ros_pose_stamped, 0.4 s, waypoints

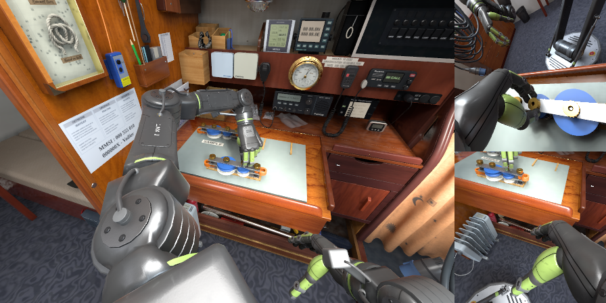R 283 141 63, -42 30 -86, 73 67 -12, 96, tips 15 -12 123, 21 106 124, 4 106 125, -13 107 122, -28 104 102. L 381 484 73, 0 0 -100, 25 97 0, 18, tips 16 -30 124, 24 -64 125, 6 -63 124, -10 -43 56, -22 -42 51. Base. Head 59 38. Camera 66 78 527, 40 67 -62, 86 -51 0
right_pose: {position: {x: 0.2828, y: 0.1409, z: 0.0630}, orientation: {x: -0.402, y: -0.875, z: -0.051, w: 0.263}}
right_gripper: {position: 0.0960}
right_thumb: {thumb_x: 0.0150, thumb_y: -0.0120, thumb_z: 0.1231}
right_index: {index_x: 0.0211, index_y: 0.1057, index_z: 0.1242}
right_middle: {middle_x: 0.0040, middle_y: 0.1063, middle_z: 0.1253}
right_ring: {ring_x: -0.0125, ring_y: 0.1067, ring_z: 0.1216}
right_little: {little_x: -0.0281, little_y: 0.1044, little_z: 0.1022}
left_pose: {position: {x: 0.3814, y: 0.4837, z: 0.0732}, orientation: {x: 0.127, y: 0.992, z: 0.000, w: 0.002}}
left_gripper: {position: 0.0181}
left_thumb: {thumb_x: 0.0156, thumb_y: -0.0302, thumb_z: 0.1239}
left_index: {index_x: 0.0237, index_y: -0.0638, index_z: 0.1249}
left_middle: {middle_x: 0.0061, middle_y: -0.0627, middle_z: 0.1241}
left_ring: {ring_x: -0.0101, ring_y: -0.0425, ring_z: 0.0560}
left_little: {little_x: -0.0220, little_y: -0.0421, little_z: 0.0508}
base: {forward: 0.0000, left: 0.0000, turn_left: 0.000}
head: {pan: 1.037, tilt: 0.672}

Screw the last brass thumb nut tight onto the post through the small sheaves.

right_pose: {position: {x: 0.2817, y: 0.1412, z: 0.0634}, orientation: {x: -0.402, y: -0.875, z: -0.051, w: 0.263}}
left_pose: {position: {x: 0.3803, y: 0.4839, z: 0.0739}, orientation: {x: -0.281, y: 0.960, z: 0.002, w: 0.001}}
left_gripper: {position: 0.0267}
left_thumb: {thumb_x: 0.0154, thumb_y: -0.0257, thumb_z: 0.1239}
left_index: {index_x: 0.0227, index_y: -0.0680, index_z: 0.1249}
left_middle: {middle_x: 0.0061, middle_y: -0.0678, middle_z: 0.1241}
left_ring: {ring_x: -0.0102, ring_y: -0.0427, ring_z: 0.0559}
left_little: {little_x: -0.0216, little_y: -0.0421, little_z: 0.0506}
base: {forward: 0.0001, left: -0.0001, turn_left: 0.000}
